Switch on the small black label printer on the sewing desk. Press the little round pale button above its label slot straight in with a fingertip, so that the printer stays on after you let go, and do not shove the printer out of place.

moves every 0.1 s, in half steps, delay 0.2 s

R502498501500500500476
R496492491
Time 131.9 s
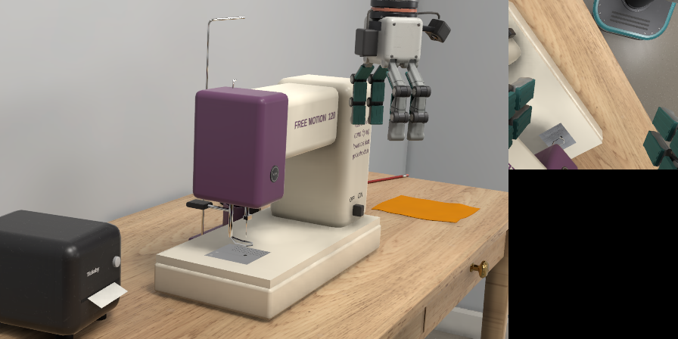C512 R548546544500600500526500404120e621400528

R488482474500500500460
R477472455500500500467
R460466439500500500463
R453470435498504503500
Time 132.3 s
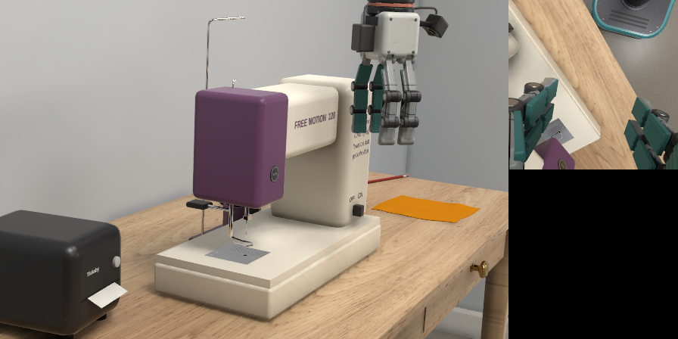C512 R545543538500600500526500404073e623400527

R453476440496510507463
R461482454492516509500
R470486469487524513463
R476490478485530516500
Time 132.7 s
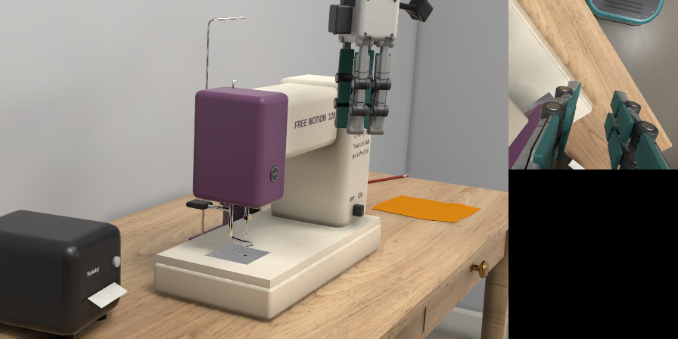C512 R535537525497600498520499402024e623400525

R476492478487532518500
R476492478488530516500
R474492477488530516500
R474492477488530516500
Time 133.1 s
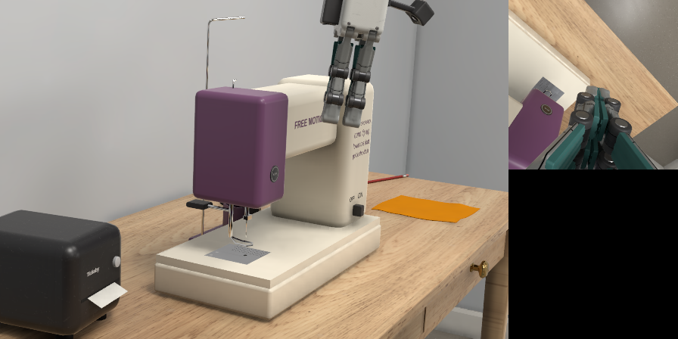C512 R529536520484598491497490401000e625399525

R476494478488530516500
R477494481488530516500
R475494480487530518500
R475494480487530518500
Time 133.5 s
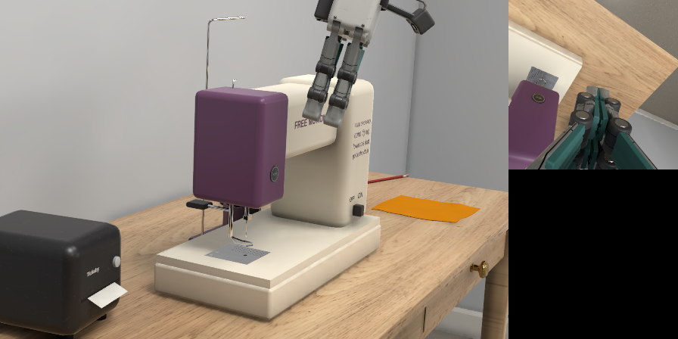C512 R524535515472595487479481404000e626399524

R474494481488530516500
R473494483488530516500
R472496480488530516500
R473496483488530516500
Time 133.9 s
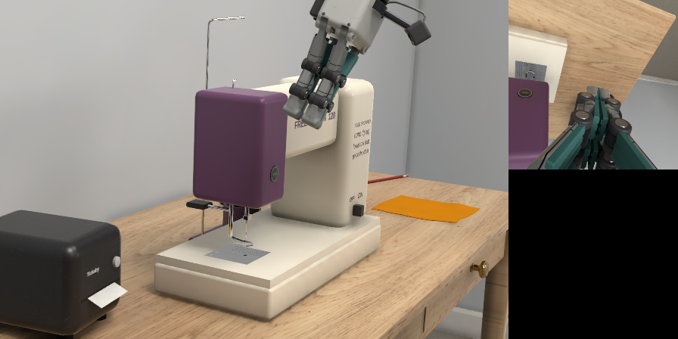C512 R516534510456589487458467415000e625400523

R473496483488530516500
R473496483488530516500
R470496484488530516500
R471498486489530514500
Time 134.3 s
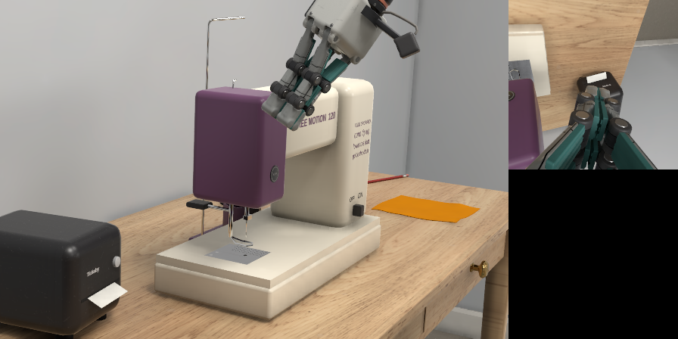C512 R510534506443582491444454431000e621400522

R471500486489528514500
R471500486488528516500
R471500489488530516500
R470500491486530515500
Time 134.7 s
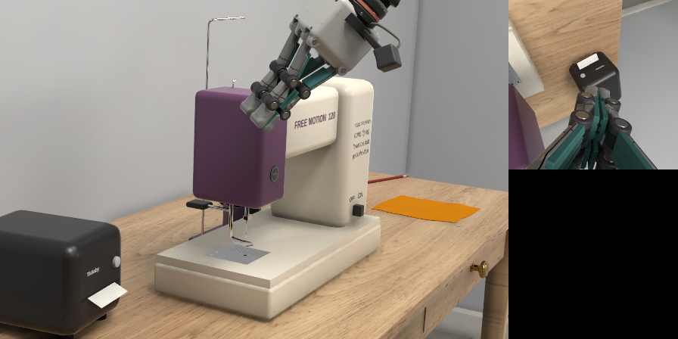C512 R503534502433574498437442449000e614402519

R469502492486530515500
R468504494488530516500
R470504495489530514500
R471506498489530514500
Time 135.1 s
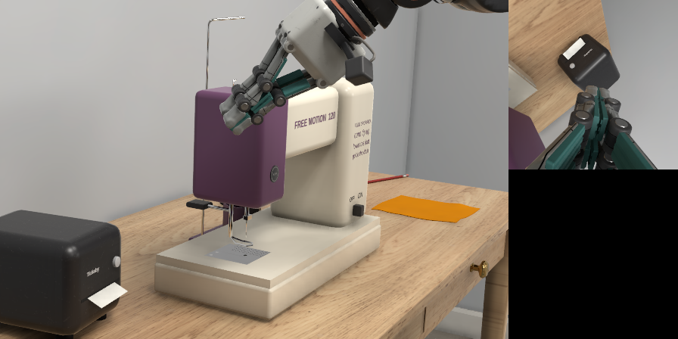C512 R496535500426566507435430471000e604405514

R470508502488532516500
R470510507488532516500
R471510508489530514500
R475512513489530514500
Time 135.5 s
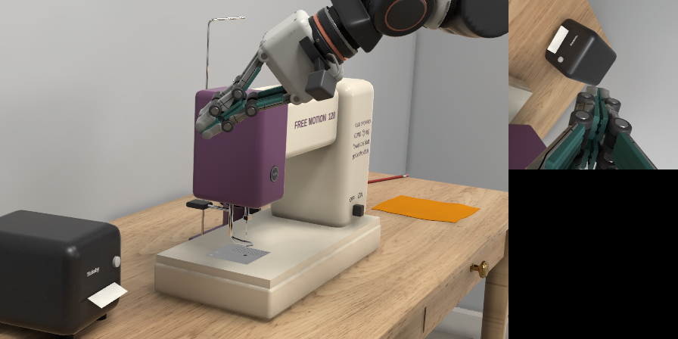C512 R488538500422559520439421493000e594410508

R478514519488530516500
R480514520489528514500
R485512519490526512500
R491508518492522509500
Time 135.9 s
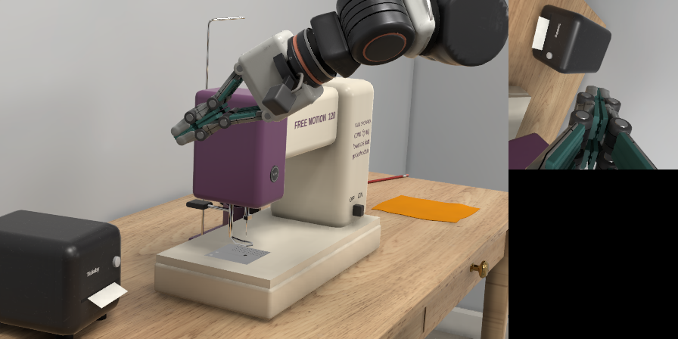C512 R483541504422553533448415513000e585417503

R495506516495516508500
R498502511497508505500
hold
R503498502500502500500
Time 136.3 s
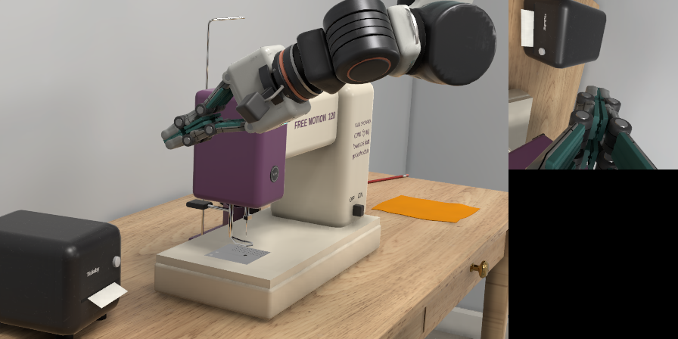C512 R481543506423550540456413523000e581420501

R502498501
hold
R501500503
R502510504e497514501
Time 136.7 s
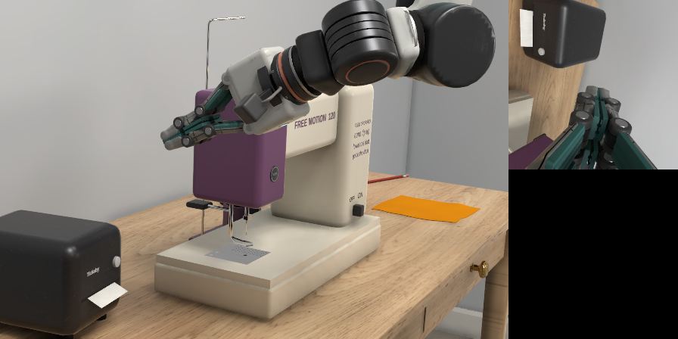C512 R481543506423550540456413523000e581420501

R502524504e499528502
R502536501e497540501
R502544501e492546497
R502540501e494544498
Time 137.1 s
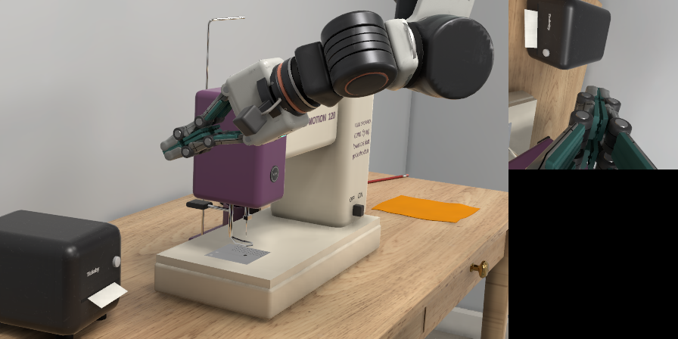C512 R481549507423550540456413523000e580425501

R502538501e497542501
R502534501e499540502
R501534503e502540501
R501536503e499542502
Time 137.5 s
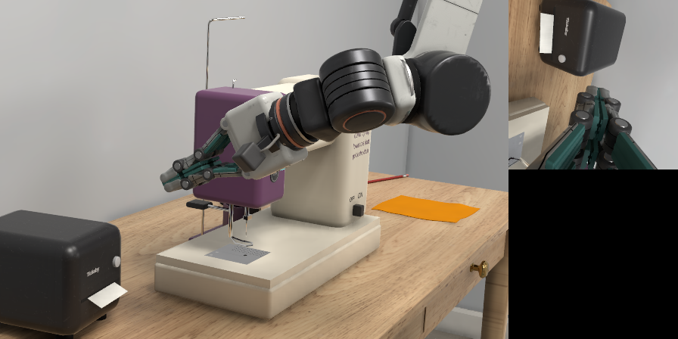C512 R481558506423550540456413523000e579435501

R502540501e496544500
R502538501e497542501
R502536501e497540501
R502532501e500538500
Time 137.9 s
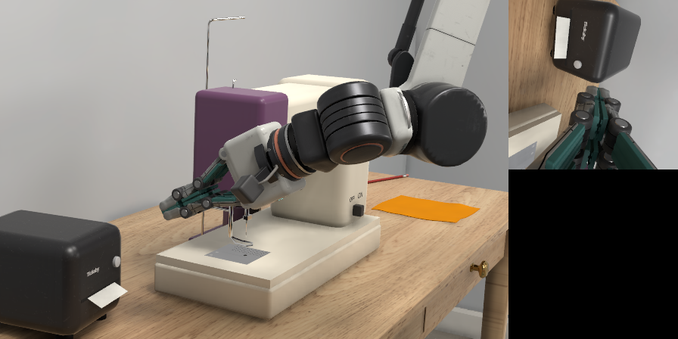C512 R481566507423550540456413523000e579441501

R502534501e500540500
R501538503e499542502
R501534503e497538501
R502530501e502534501
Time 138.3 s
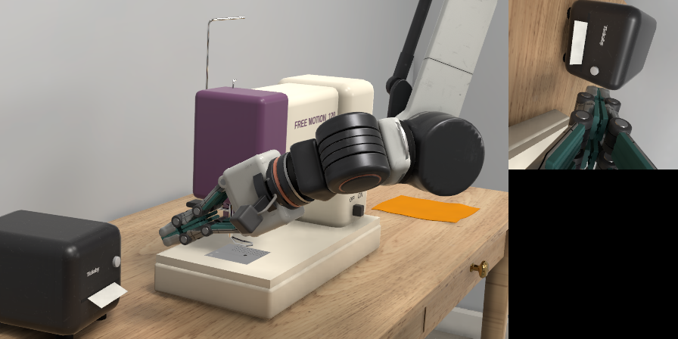C512 R481576507423550540456413523000e579452501

R503524502e505530503
R502514501e513524506
hold
hold
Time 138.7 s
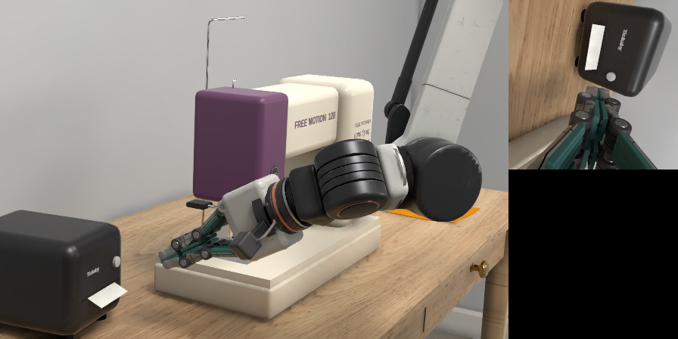C512 R481581507423550540456413523000e579457501

hold
hold
hold
R489506510
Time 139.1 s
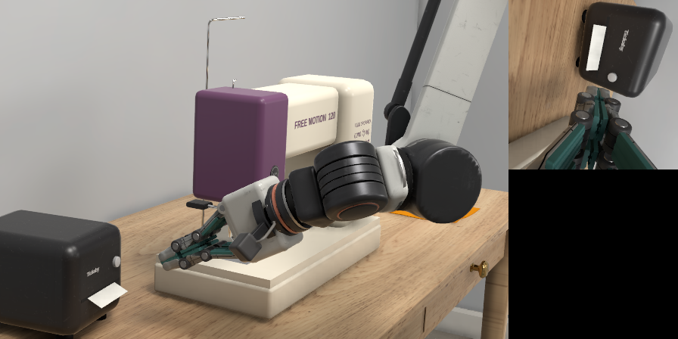C512 R481582506423550540456413523000e581458501

R475514517
R466516521
R463514521
R466510521
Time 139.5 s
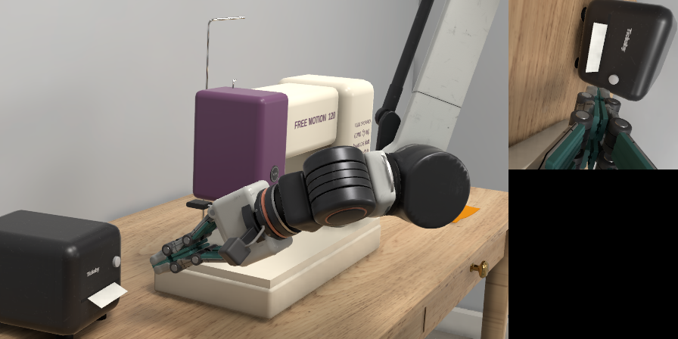C512 R476584509423550540456413523000e577461502

R469504516
R476500511
R486498508
R490498505
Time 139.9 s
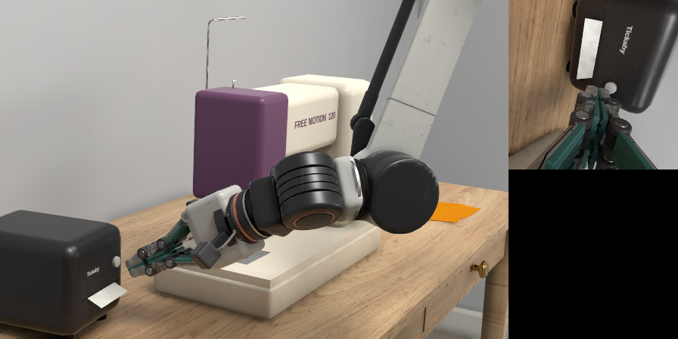C512 R469586513423550540456413523000e573464504

R492498505
R493498503
R496496502
hold
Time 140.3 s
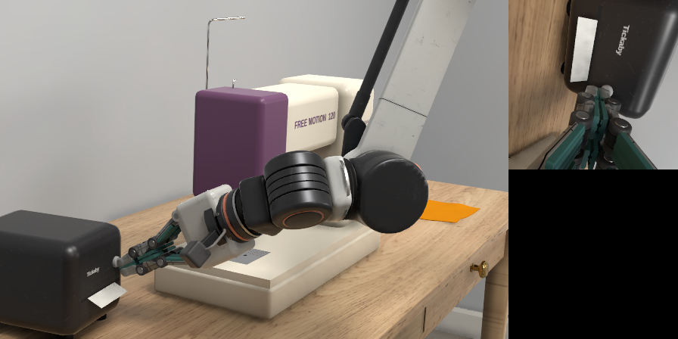C512 R467586513423550540456413523000e572464505

hold
hold
R510498499
R523496493500500500524
R537488486
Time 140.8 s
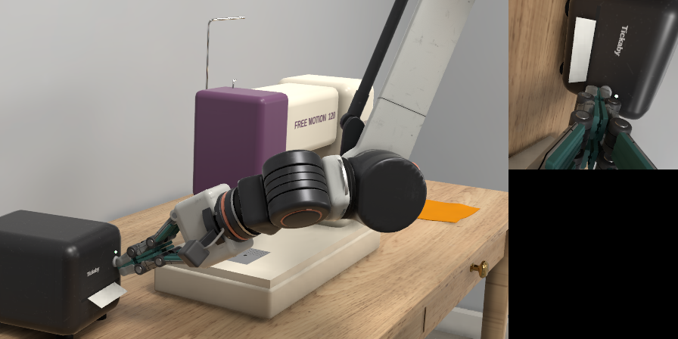C512 R467586513423550540456413523000e573464505

R546480479500500500540
R554470475499500502540
R558464473499500502540
R558462473500500500540
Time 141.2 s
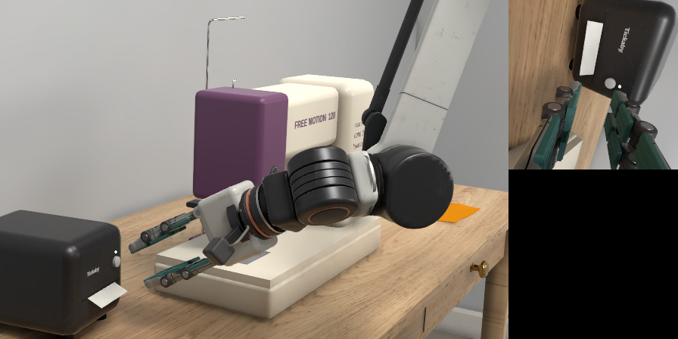C512 R477582509423550540456413523052e579460503

R551464475500500500540
R543470480500500500533
R533478485
R519488493
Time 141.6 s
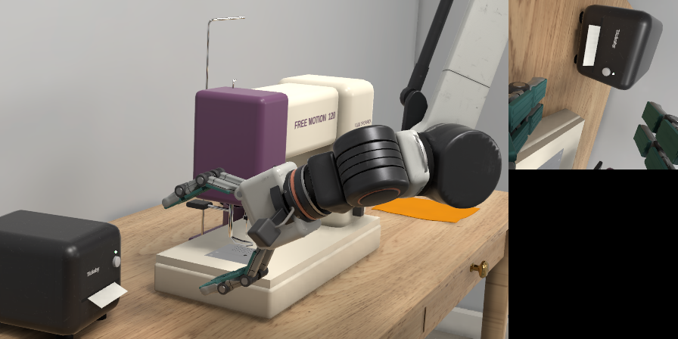C512 R487576504423550540456413523109e587454502

hold
hold
hold
hold
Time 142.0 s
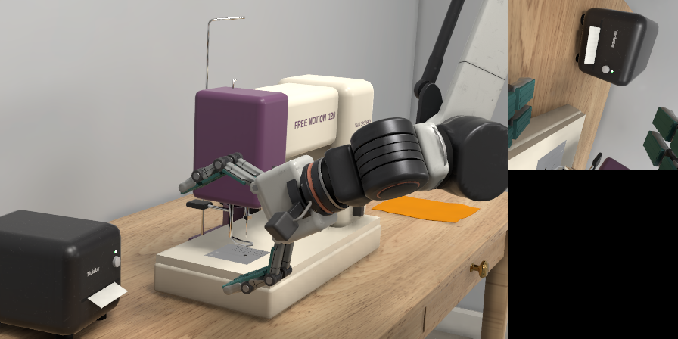C512 R490574502423550540456413523120e592452501

R502496501
hold
hold
hold
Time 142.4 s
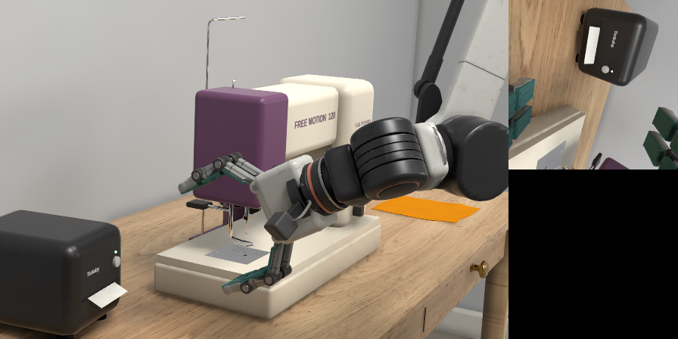C512 R490574502423550540456413523120e592452502

hold
hold
hold
hold
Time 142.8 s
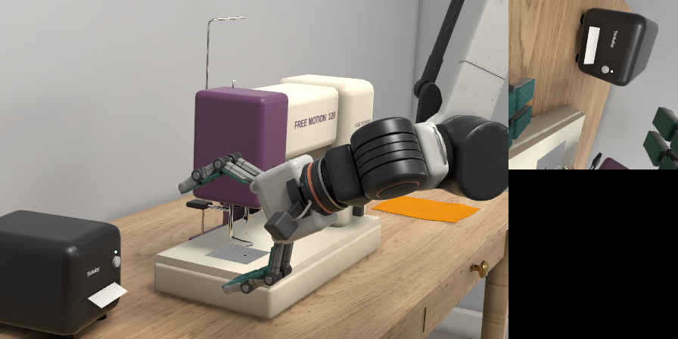C512 R490574502423550540456413523120e592452501

done
